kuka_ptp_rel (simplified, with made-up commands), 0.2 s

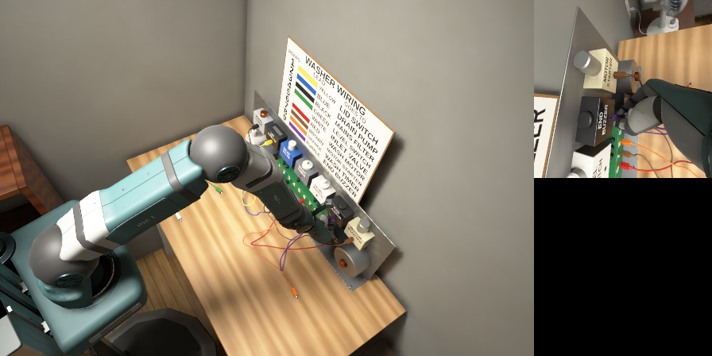R joints 19 55 100 -13 118, 674 -194 188, 85 27 -46, -17 -69 -70, 0, tips 14 38 124, 16 58 125, 7 45 63. Torso joints 860. Base. Camera 111 -424 1134, 44 40 -80, 73 -68 7

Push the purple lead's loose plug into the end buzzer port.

PTP_REL {A1 -0.18, A2 0.38, A3 -1.17, A4 0.81, A5 0.13}
SET_base({forward -0.2, left 0.0, turn_left -0.04})
